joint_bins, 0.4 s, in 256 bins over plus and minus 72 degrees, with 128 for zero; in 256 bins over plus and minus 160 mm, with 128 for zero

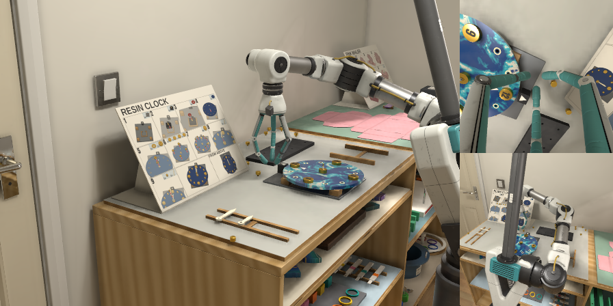R joints 129 -2 -86 69 -73 100 -106, 553 186 910, 0 0 -100, 100 -2 0, 24, tips 0 -19 200, 15 9 199, -16 9 200. Torso joints 121. Base. Camera -315 1467 1418, 60 -74 -30, -78 -63 0

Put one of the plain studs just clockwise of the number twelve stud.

124 127 125 120 125 126 120 36 128 128 128 128 128 128 128 128 128 128 128 128 128
